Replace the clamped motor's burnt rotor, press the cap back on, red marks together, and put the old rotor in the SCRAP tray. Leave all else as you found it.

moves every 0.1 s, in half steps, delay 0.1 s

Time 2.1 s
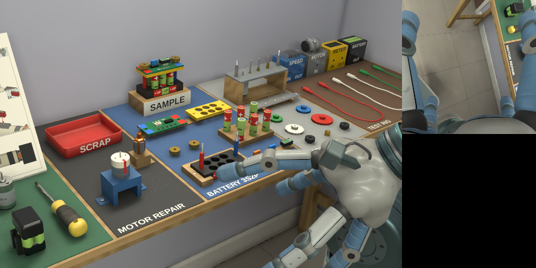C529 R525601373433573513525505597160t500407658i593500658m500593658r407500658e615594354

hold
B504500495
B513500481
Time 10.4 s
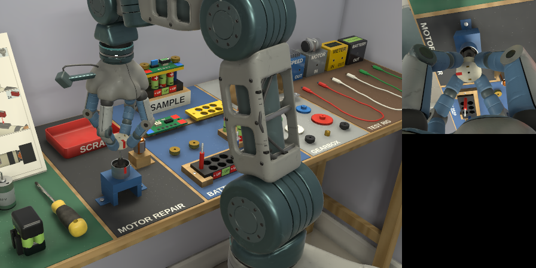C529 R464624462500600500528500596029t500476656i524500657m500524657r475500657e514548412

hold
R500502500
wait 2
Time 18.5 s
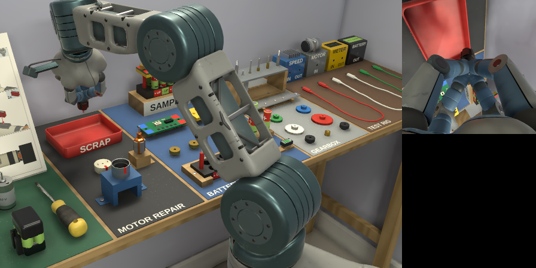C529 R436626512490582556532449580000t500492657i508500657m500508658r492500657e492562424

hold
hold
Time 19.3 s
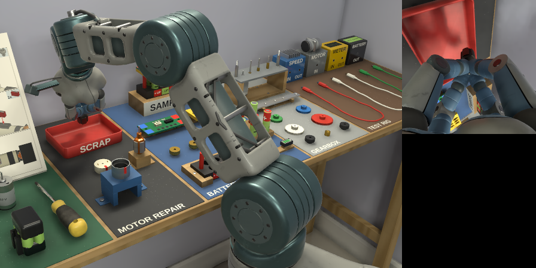C529 R436637513489582557532449580000t500492657i508500657m500508658r492500657e490565427

R502526486
R503524482
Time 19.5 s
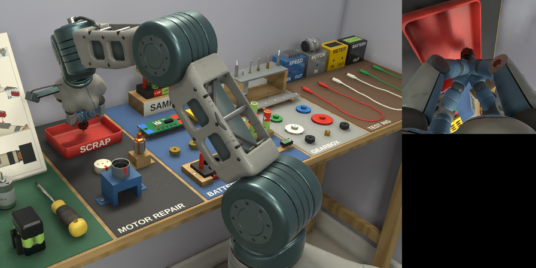C529 R436640511489582557532449580000t500492657i508500657m500508658r492500657e490565427

R505524483
R505524483
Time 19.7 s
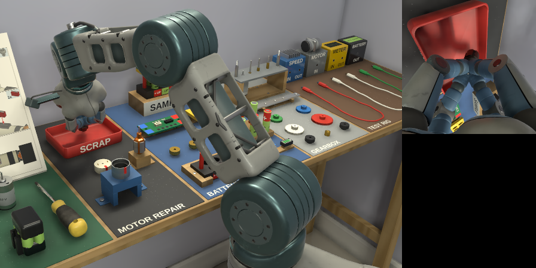C529 R436642509489581557532448580000t500491657i508500657m500508658r492500657e490564426

R504522484
R502516488
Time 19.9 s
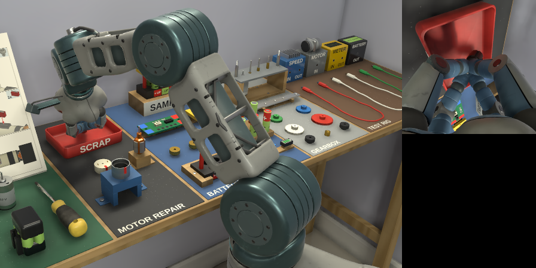C529 R436644508489581558532448579000t500491657i508500657m500507658r492500657e490564425

Rt500515492i485500491
hold
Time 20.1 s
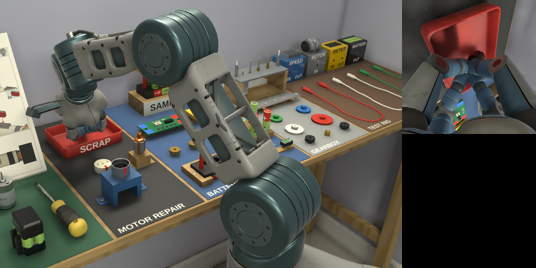C529 R437645507489581558532448579000t500490658i508500657m500507658r491500657e490563424

Rt500516491m500479487
Rt500512493i489500493m500484490r514500492
Rt500504498i496500498m500494497r505500498
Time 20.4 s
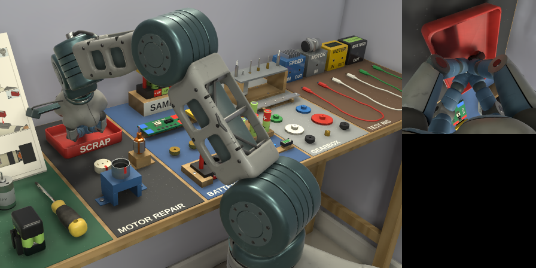C529 R437645507489581558532448579000t500490658i508500657m500507657r491500657e490563424

R500500500t500499500i501500500m500501500r499500500
Rt500497500i503500500m500503500r497500500
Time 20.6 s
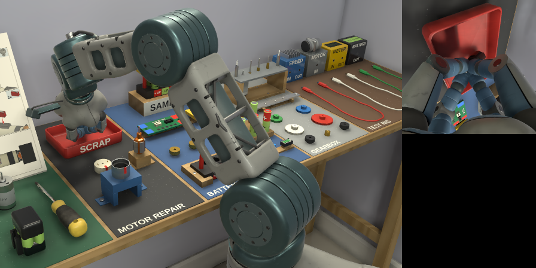C529 R437645507489581557532448579000t500489659i509500657m500507658r491500658e490564424

R500494502496500499500t500495500i505500500m500505500r495500500
R502476500488500496500t500494499i508500500m500510500r493500499
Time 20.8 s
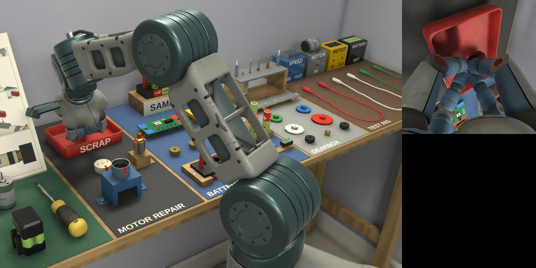C529 R437645507489582557532449580003t500487659i510500657m500509658r489500658e490564424

R506456499481500495500i505500500r495500499
R519442495474500496500t500498499m500505500
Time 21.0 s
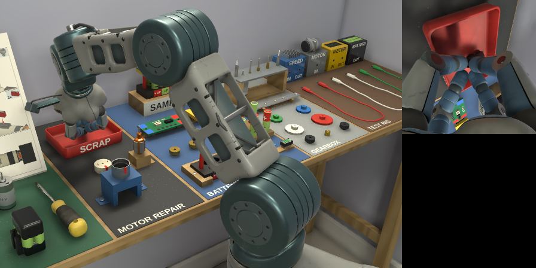C529 R437640507491586551531454583014t500483658i516500657m500515658r484500657e491564426

R532440489468500495500t500501499m500501500r499500500
R549444481466500495500
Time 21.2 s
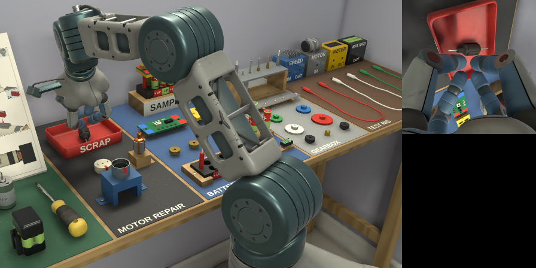C529 R439635506492589544530460587016t500482658i516500657m500517658r484500657e492563427

R562454477465500493500t500501500
R575464471467500493500
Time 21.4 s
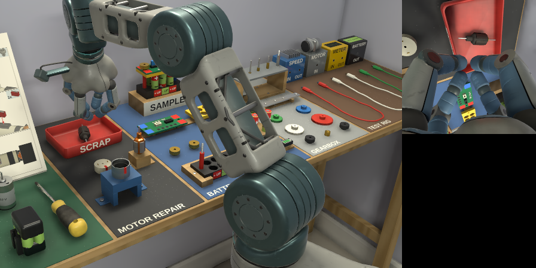C529 R445630503494594533529470591014t500483657i516500657m500517658r483500657e496562429

R582476468467500493500
R588486465471500494500
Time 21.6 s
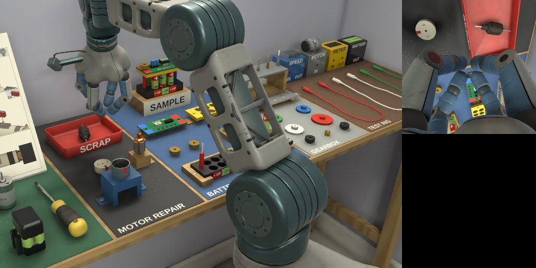C529 R453627500496598521529481594014t500483658i516500657m500516657r483500657e500560430

R586494467472500496500
R567506472476500496500
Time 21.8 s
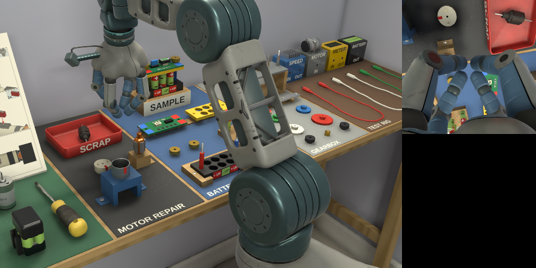C529 R464625495498600509528492596014t500483658i516500657m500516657r483500657e509556431

R543516482481502495500
R520516491488500496500
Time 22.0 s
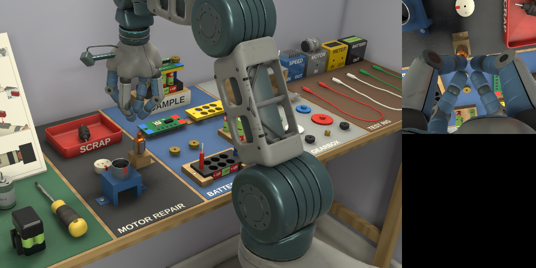C529 R469627492500600502528498596014t500483658i516500657m500516657r483500657e511555432

R507506497494500499500
R502500500
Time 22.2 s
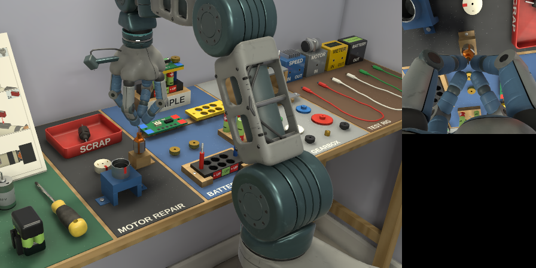C529 R470628492500600500528500596014t500483658i516500657m500516657r483500657e512555433

hold
R500502500
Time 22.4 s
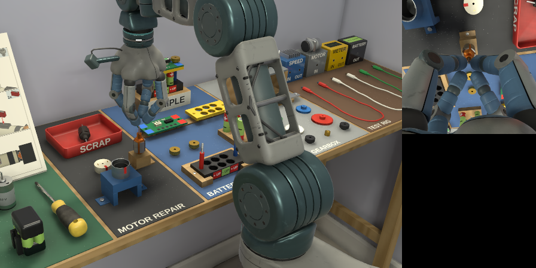C529 R470628492500600500528500596014t500483658i516500657m500516657r483500657e512556433

R502514500
R502528500
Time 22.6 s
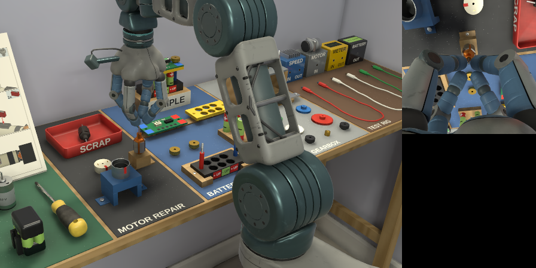C529 R470629492500600500528500596014t500483658i516500657m500516657r483500657e512556433

R500532500
R500526500
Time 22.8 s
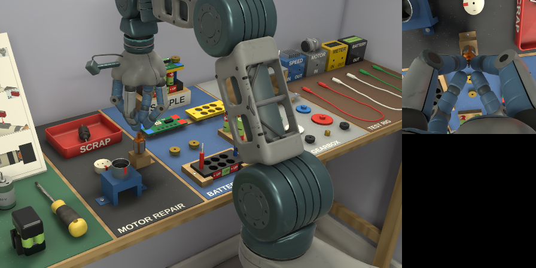C529 R470632492500600500528500596014t500483658i516500657m500516657r483500657e511556434

R500516500
hold
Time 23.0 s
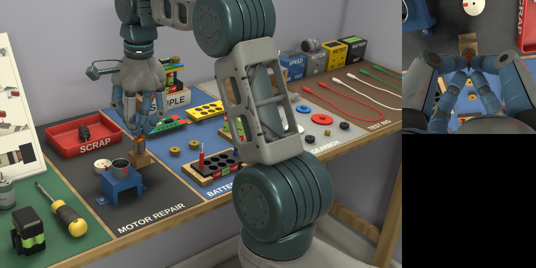C529 R470634492500600500528500596014t500483658i516500657m500516657r483500657e511556434

hold
Rt500505500i496500500m500495500r505500500
hold
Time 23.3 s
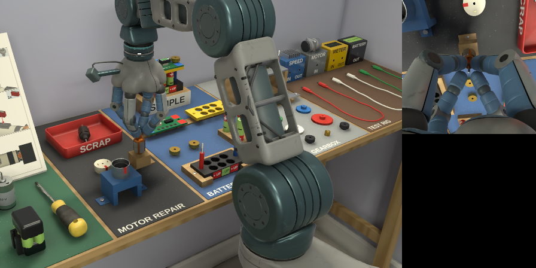C529 R470634492500600500528500596014t500483658i516500657m500516657r483500657e511556434

Rt500505500i496500500m500495500r505500500
Rt500506500i496500500m500495500r505500500
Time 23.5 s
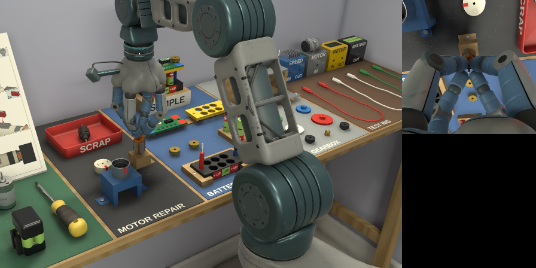C529 R470634492500600500528500596007t500487658i513500657m500513658r487500658e511556434

Rt500506500i495500500m500494500r505500500
Rt500506499i495500500m500494499r506500499
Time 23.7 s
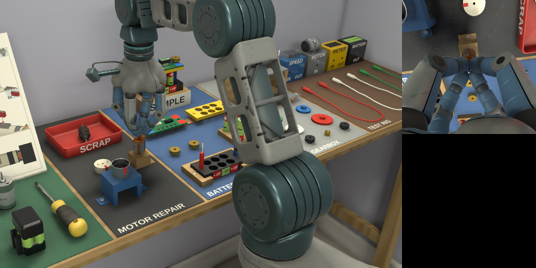C529 R470634492500600500528500596005t500488658i513500657m500512658r488500658e511556434

Ri494500500m500494499r507500499
Rt500506497i494500497m500493496r507500496
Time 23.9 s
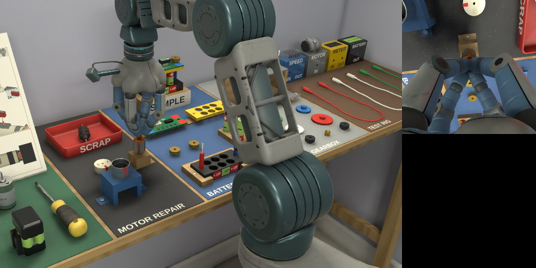C529 R470634492500600500528500596002t500490659i512500659m500511659r488500659e511556434

Rt500511494i487500492m500485492r514500492
Rt500515492i483500489m500480488r520500488
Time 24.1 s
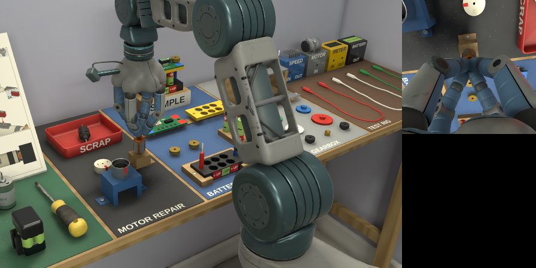C529 R470634492500600500528500596000t500491658i509500658m500510659r490500659e511556434

Rr517500490
R500496500t500511495i488500493m500484491r513500493
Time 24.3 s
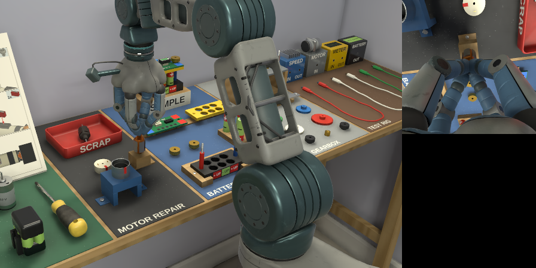C529 R470634492500600500528500596000t500492658i509500657m500509658r491500658e511556434

R500476500t500510495
R500454498
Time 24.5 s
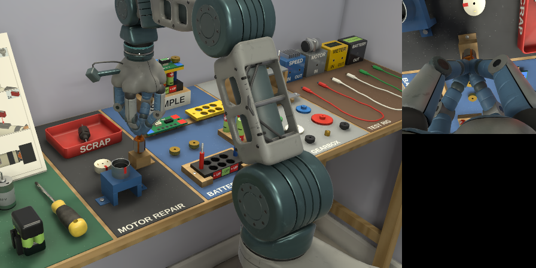C529 R470634492500600500528500596000t500493658i509500657m500509658r492500658e511556434

R499434492
R496422483t500511494i487500493m500483490r514500492
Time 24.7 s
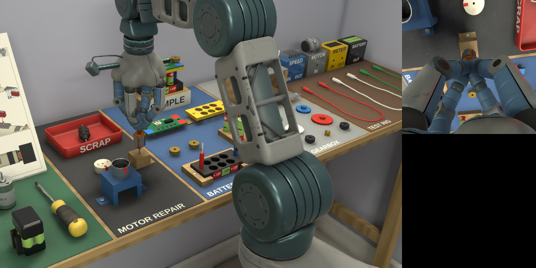C529 R470630492500600500528500596000t500493658i509500657m500509658r491500658e512556433

R490424458t500512493i485500492m500481489r516500491
R486434433t500514492i484500490m500479487r518500490
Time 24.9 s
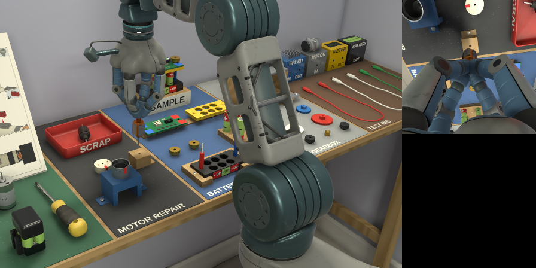C529 R470621490500600500529500596000t500493658i509500657m500509658r491500658e512555432

R481456412i483500490m500478487
R480482404r518500489
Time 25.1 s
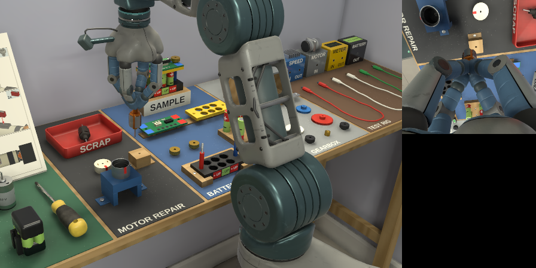C529 R468614483500600500528500596000t500493658i508500657m500509658r492500658e513552427

R482514408
R483538425
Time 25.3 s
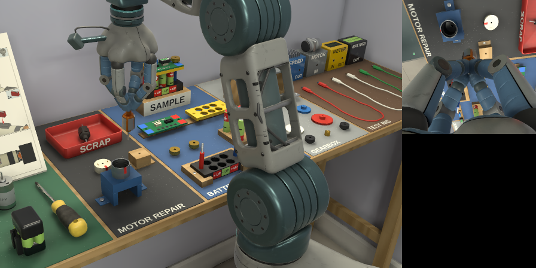C529 R466612473500600500528500596000t500493658i508500657m500509658r492500658e514550419

R490548456
R496544483
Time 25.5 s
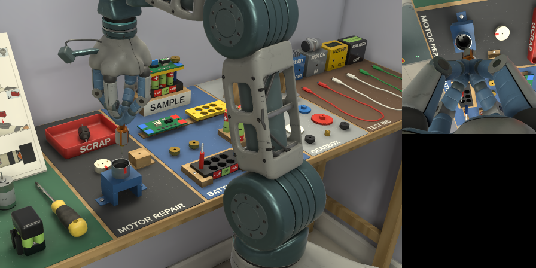C529 R464616465500600500528500596000t500493658i508500657m500509659r492500658e515548413

R500526498
R502510500
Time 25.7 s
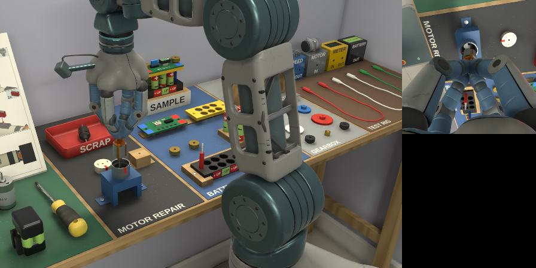C529 R464621462500600500528500596000t500493658i508500657m500509659r492500658e515548412

Rt500512493i486501492m501481489r515501491
Rt500511494i489501494m501484491r512501493
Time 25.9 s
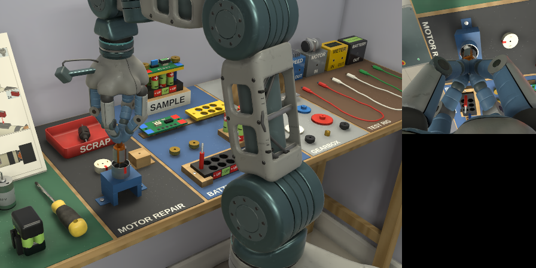C529 R464622462500600500528500596000t500493658i508500657m500509659r492500658e515548412

Ri489501494m501483491r512501493
R500502500i489501494m501483490r512501493
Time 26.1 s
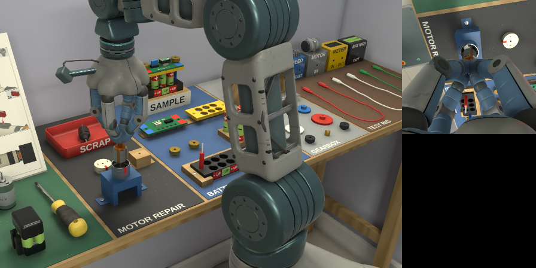C529 R464622462500600500528500596000t500493658i509500657m500509659r492500658e515548412

R500508500i488501494m501482490r513501493
R500510500i488501494m501482490r513501493e493502495
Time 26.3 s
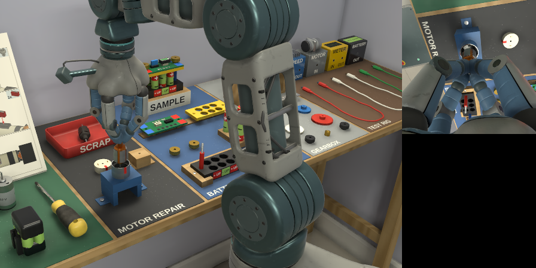C529 R464623462500600500528500596000t500493658i509500658m500509659r492500658e515548412

R500510500i488501493m501482489r512501493
R498510500i488501493m501482489r512501493
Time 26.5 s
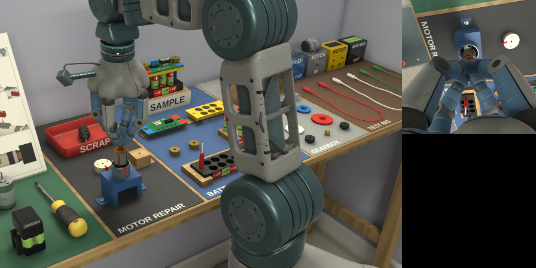C529 R464624462500600500529500596000t500493658i509500658m500509659r492500658e514548412

R500510500i488501493m501482489r513501493
R500510500i488501493m502481489r513501493
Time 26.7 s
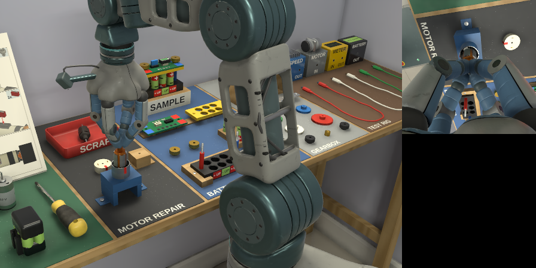C529 R464625462500600500528500596000t500493658i509500658m500509659r491500658e514548411

R500508500t501513493i486502492m502480488r515502491
R500510500t501514492i484502491m502478486r517502490
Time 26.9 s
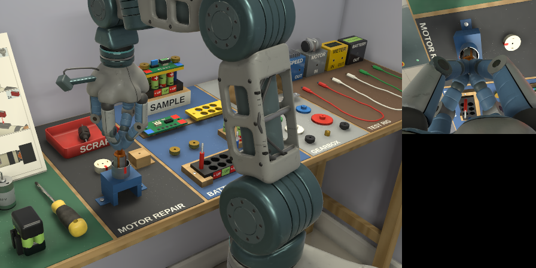C529 R464626462500600500528500596000t500493658i508500658m500509659r491500658e514548411

R500510500i484502490m502478486r518502489
R500510500i484502490m502478486r518502489
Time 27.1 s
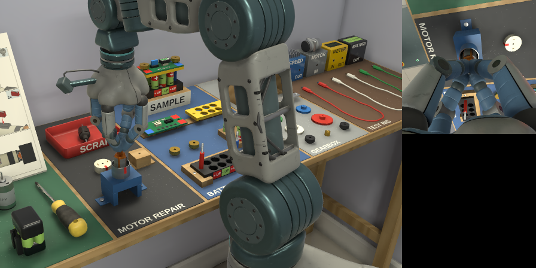C529 R464627462500600500528500596000t500493658i508500658m500509658r492500658e513548412

R500510500t501515491i484502490m502478486r517502489
R500510500i484502491m502478486r517502490
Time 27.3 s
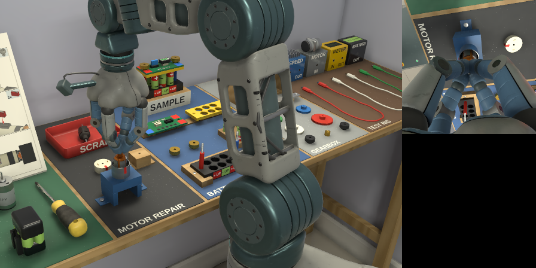C529 R464628462500600500528500596000t500493658i508500657m500509658r492500658e513548412

R500510500i484502491m502478486r517502490
R500510500i484502491m502477486r517502490
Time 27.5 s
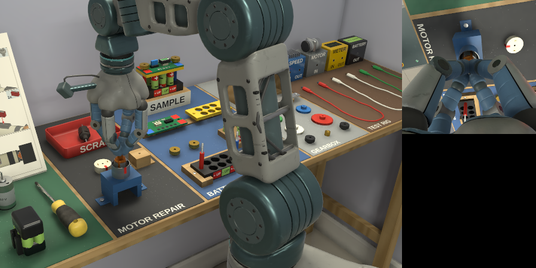C529 R464629462500600500528500596000t500493658i508500657m500509658r492500658e513548412

R500510500t501514492i484502490m502477486r517502490
R500508500i484502490m502477485r517502490
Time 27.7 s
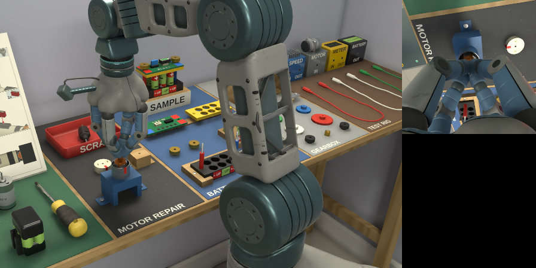C529 R464631462500600500528500596000t500493658i508500658m500509659r492500658e513549412

R500508500t501514491i484502490m502477485r517502490
R500510500t501514491i484502490m502477485r517502490
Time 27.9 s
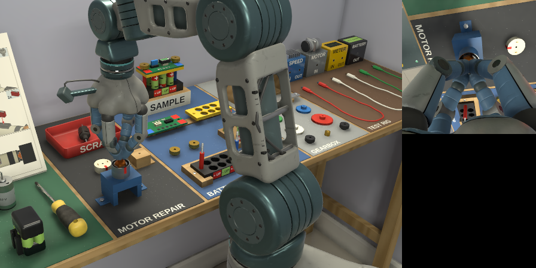C529 R464632462500600500528500596000t500493658i508500657m500509659r492500658e513549412

R500510500t501514491i484502490m502477485r517502490
Rt501514492i484502491m502477486r517502491
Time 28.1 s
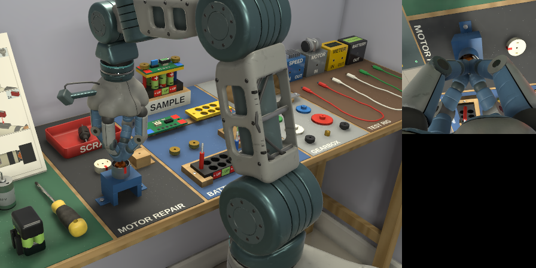C529 R464633462500600500528500596000t500493658i508500657m500509658r492500658e512549413

Rt501514492i484502490m502477485r517502490
Rt501514492i484502490m502477485r517502490
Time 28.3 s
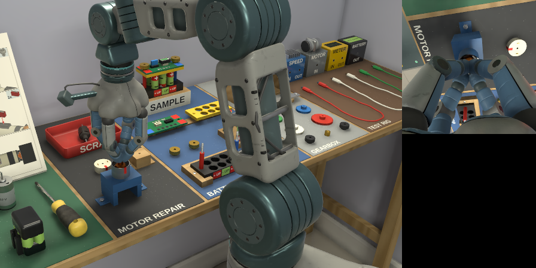C529 R464633462500600500528500596000t500493658i508500657m500509658r492500658e512549413

Rt501515492i484502491m502477486r517502490
Rt501511494i488502493m502482490r513502493
Rt500504498i496501498m501494497r504501498
R500500500t500499500i501500500m500501500r499500500
R502498500t500497500i503500500m500503500r497500500
R500494500t500495499i505500499m500505499r495500499
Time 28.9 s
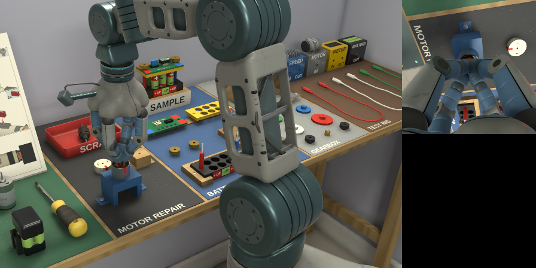C529 R464633462500600500528500596000t500492658i509500658m500510659r491500658e512549412

R500474502t500483499i517500499m500516498r484500499
R495456509t500476499i523500499m500523498r477500499
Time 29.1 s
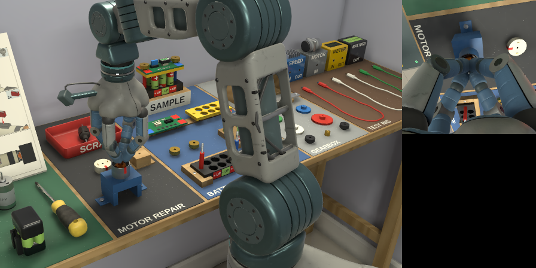C529 R464632462500600500528500596003t500489658i511500658m500512659r489500658e513549412

R478464539t500481500i518500500m500518499r481500500
R459488569
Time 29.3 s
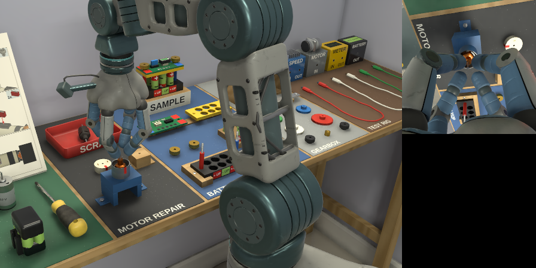C529 R464628463500600500528500596027t500477657i523500657m500523658r478500658e513549412

R451520582r496500500
R454546576
